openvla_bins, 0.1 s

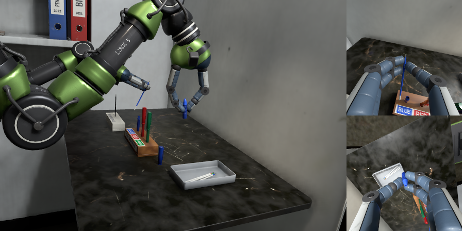R 28 -24 654, -9 95 29, -99 -5 -13, 0, tips 0 -9 145, 12 10 147, -12 6 145. L -104 -108 1028, 72 34 60, 53 28 -80, 0, tips 0 9 145, 12 -8 147, -12 -9 147. Base. Camera 1161, 9 -95 -29

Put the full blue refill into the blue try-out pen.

128 128 128 128 128 128 0 128 128 128 128 128 128 128 128 128 132 133 131 128 128 128 0 128 128 128 128 128 128 128 128 128 128 128 128
